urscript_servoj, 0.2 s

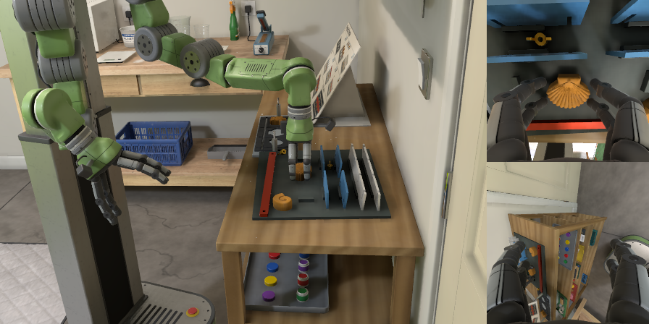R joints 56 -29 21 132 163 143 -117, 335 -313 128, 56 22 -80, -73 -32 -60, 126, tips 18 -74 147, 18 74 147, -18 74 147, -18 -74 147. L joints -13 7 60 27 142 114 -100, 565 90 34, 0 0 -100, 26 -97 0, 67, tips 18 42 147, 18 -41 147, -18 -42 146, -18 41 147. Torso joints 779. Base. Camera 947 -1101 640, -38 82 -42, 92 39 -6
servoj([0.9860, -0.5033, 0.3666, 2.3114, 2.8406, 2.4925, -2.0455]) # right
rq_move(0) # right
set_thumb([0.018, -0.074, 0.147]) # right
set_index([0.018, 0.074, 0.147]) # right
set_middle([-0.018, 0.074, 0.147]) # right
set_ring([-0.018, -0.074, 0.147]) # right
servoj([-0.2194, 0.1193, 1.0409, 0.4701, 2.4806, 1.9936, -1.7482]) # left
rq_move(120) # left
set_thumb([0.018, 0.042, 0.147]) # left
set_index([0.018, -0.041, 0.147]) # left
set_middle([-0.018, -0.042, 0.146]) # left
set_ring([-0.018, 0.041, 0.147]) # left
set_torso([0.779])
set_base([0.000, 0.000, 0.0000])

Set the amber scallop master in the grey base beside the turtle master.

rq_move(138) # left
set_thumb([0.018, 0.037, 0.147]) # left
set_index([0.018, -0.036, 0.147]) # left
set_middle([-0.018, -0.037, 0.146]) # left
set_ring([-0.018, 0.036, 0.147]) # left
